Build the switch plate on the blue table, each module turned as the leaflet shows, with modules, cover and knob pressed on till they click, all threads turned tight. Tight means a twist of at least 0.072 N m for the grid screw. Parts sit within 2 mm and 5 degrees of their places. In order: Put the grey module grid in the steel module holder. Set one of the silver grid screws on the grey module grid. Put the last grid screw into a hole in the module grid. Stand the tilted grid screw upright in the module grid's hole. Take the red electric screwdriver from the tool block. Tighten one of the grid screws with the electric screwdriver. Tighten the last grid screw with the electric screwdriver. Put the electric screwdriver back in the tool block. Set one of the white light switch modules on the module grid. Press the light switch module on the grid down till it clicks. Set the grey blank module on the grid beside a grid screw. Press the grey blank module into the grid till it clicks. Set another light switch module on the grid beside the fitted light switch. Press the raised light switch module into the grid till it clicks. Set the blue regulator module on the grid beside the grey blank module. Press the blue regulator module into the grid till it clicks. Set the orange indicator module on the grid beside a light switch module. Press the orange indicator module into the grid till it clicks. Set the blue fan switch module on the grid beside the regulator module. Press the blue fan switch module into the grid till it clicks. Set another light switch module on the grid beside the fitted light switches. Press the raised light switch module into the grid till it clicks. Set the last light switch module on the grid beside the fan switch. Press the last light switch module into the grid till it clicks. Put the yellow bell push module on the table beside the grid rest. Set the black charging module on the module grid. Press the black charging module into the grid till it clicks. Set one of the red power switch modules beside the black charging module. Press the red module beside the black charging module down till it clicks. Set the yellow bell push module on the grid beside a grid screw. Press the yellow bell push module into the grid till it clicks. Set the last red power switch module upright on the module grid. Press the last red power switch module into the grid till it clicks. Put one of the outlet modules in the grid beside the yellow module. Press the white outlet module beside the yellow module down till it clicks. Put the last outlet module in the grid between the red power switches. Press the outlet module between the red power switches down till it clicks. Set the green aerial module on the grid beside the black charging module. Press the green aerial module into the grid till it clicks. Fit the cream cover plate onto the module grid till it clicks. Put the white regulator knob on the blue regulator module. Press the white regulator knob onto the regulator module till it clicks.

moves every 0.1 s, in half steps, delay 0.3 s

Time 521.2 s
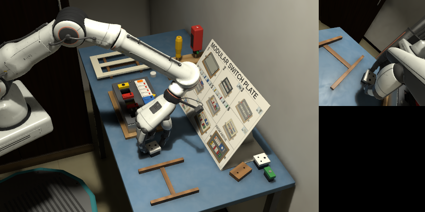C542 R495781508496600498412495453027t522533676i522599678m509562605r486557594l470556584e433669531

Rt500509498i501491498m500500498r500500497l500500498
Rt501514497i502485496m500500495r500500496l501500496
Rt501517496i502484496r500500496
Rt501517496i502484496m500500495r500500496l501501496
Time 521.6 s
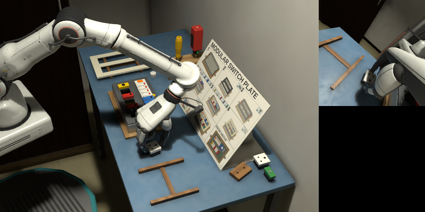C542 R495781508496600498412495453024t522534677i522597678m509562605r486557594l470556584e433669531

Rm500500496r500500496l501501496
Ri502484496m500500496r500501496
Rm500500496r500501496l500501497
Rm500500496r500501496l500501497
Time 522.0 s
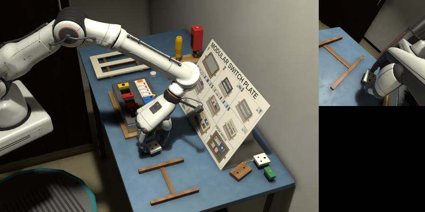C542 R495781508496600498412495453022t521535676i522596678m509562599r486557588l470557579e433669531

Rm500500496r499501496l500501497
Rm500500496r499501496l500501497
hold
Rm500501497r500502498l500501498
